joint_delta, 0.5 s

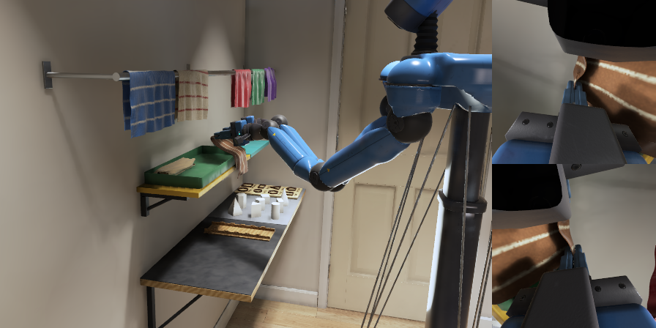R joints 15 30 106 26 -59 -106, 742 -312 1198, 98 12 -17, 17 0 98, 7. L joints -41 48 70 -41 -48 -52, 745 -214 1194, 97 -19 -17, -18 1 -98, 3. Torso joints 667. Base. Camera 213 1439 1468, 24 -95 -22, -97 -25 2

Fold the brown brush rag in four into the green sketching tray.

R492527430510557478494 L517537409467561544497
